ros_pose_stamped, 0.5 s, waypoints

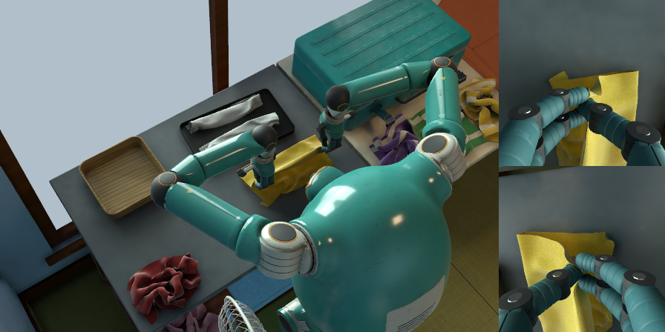R 361 -176 867, 0 1 -100, -100 2 0, 0, tips 0 -9 146, 12 3 147, -12 3 147. L 357 71 869, 1 0 -100, 100 -1 1, 0, tips 0 4 146, 12 -2 147, -12 -2 147. Base. Camera -393 620 2466, 43 -29 -85, -53 -85 2
right_pose: {position: {x: 0.3612, y: -0.1755, z: 0.8673}, orientation: {x: -0.699, y: 0.715, z: 0.005, w: 0.005}}
right_gripper: {position: 0.0000}
right_thumb: {thumb_x: 0.0000, thumb_y: -0.0087, thumb_z: 0.1461}
right_index: {index_x: 0.0115, index_y: 0.0026, index_z: 0.1467}
right_middle: {middle_x: -0.0115, middle_y: 0.0033, middle_z: 0.1469}
left_pose: {position: {x: 0.3568, y: 0.0707, z: 0.8690}, orientation: {x: 0.712, y: 0.702, z: 0.003, w: 0.004}}
left_gripper: {position: 0.0000}
left_thumb: {thumb_x: 0.0000, thumb_y: 0.0044, thumb_z: 0.1458}
left_index: {index_x: 0.0115, index_y: -0.0023, index_z: 0.1466}
left_middle: {middle_x: -0.0115, middle_y: -0.0019, middle_z: 0.1472}
base: {forward: 0.0000, left: 0.0000, turn_left: 0.000}

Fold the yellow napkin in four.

right_pose: {position: {x: 0.3556, y: -0.1749, z: 0.9499}, orientation: {x: -0.699, y: 0.715, z: 0.004, w: 0.003}}
right_thumb: {thumb_x: 0.0000, thumb_y: 0.0195, thumb_z: 0.1289}
right_index: {index_x: 0.0115, index_y: -0.0176, index_z: 0.1354}
right_middle: {middle_x: -0.0115, middle_y: -0.0177, middle_z: 0.1353}
left_pose: {position: {x: 0.3527, y: 0.0715, z: 0.9509}, orientation: {x: 0.711, y: 0.703, z: 0.003, w: 0.001}}
left_thumb: {thumb_x: 0.0000, thumb_y: -0.0216, thumb_z: 0.1295}
left_index: {index_x: 0.0115, index_y: 0.0182, index_z: 0.1352}
left_middle: {middle_x: -0.0115, middle_y: 0.0195, middle_z: 0.1348}
base: {forward: -0.0001, left: 0.0000, turn_left: 0.000}
